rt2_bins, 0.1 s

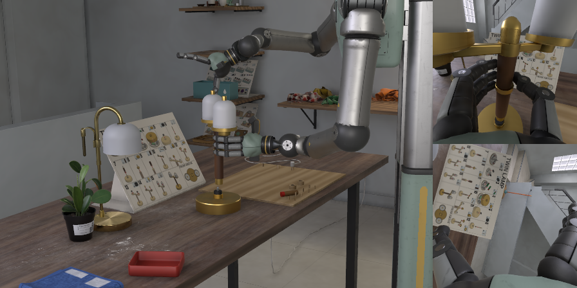R 626 -234 402, 84 18 -51, 49 12 86, 126, tips 0 -102 125, 23 102 129, 0 101 129, -23 102 129. L 504 -49 220, 98 -18 -2, -18 -98 0, 22, tips 0 21 144, 23 -19 146, 0 -19 146, -23 -22 146. Base. Camera 194 1964 653, 15 -97 -21, -99 -15 -2

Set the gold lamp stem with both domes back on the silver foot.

0 128 128 128 128 128 128 0 128 128 128 128 128 128 128 128 128 128 128 128 128 129 127 128 128 128 240 128 128 128 128 128 128 128 128 128 128 128 128 128 128 128
